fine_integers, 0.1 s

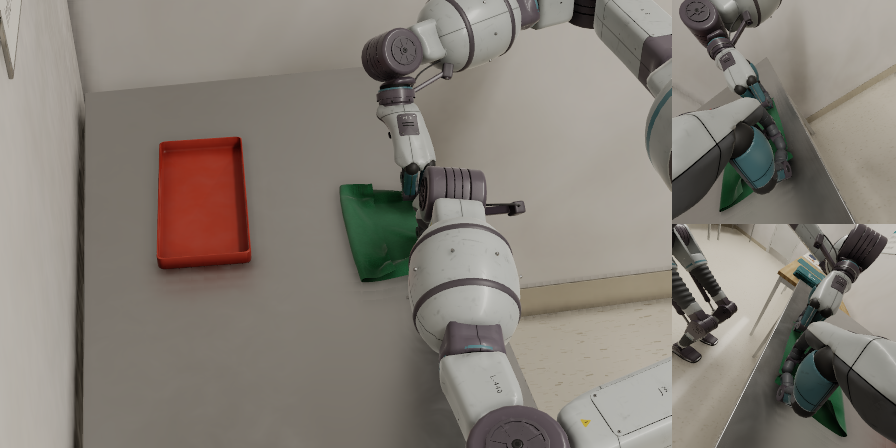R 517 -407 -1, 0 3 -100, 1 100 3, 0, tips 24 49 132, 28 68 134, 9 56 78. L 513 -245 -2, 1 -3 -100, -3 100 -3, 0, tips 24 -49 131, 28 -67 133, 9 -55 79. Base. Camera 873 1093 1135, -11 -78 -61, -99 15 -1
51683,-40695,-146,111,31375,450,0,2408,4946,13198,2775,6759,13369,876,5610,7827,51301,-24536,-208,-510,31342,-540,0,2410,-4884,13140,2810,-6664,13341,881,-5539,7871,0,0,0

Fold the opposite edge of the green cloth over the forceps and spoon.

52366,-40900,1154,1888,31302,445,0,2536,5714,12843,2875,5959,13069,878,5619,7820,51916,-24425,1092,-2293,31330,-511,26,2510,-5684,12840,2911,-5988,13078,881,-5510,7893,3,-1,0
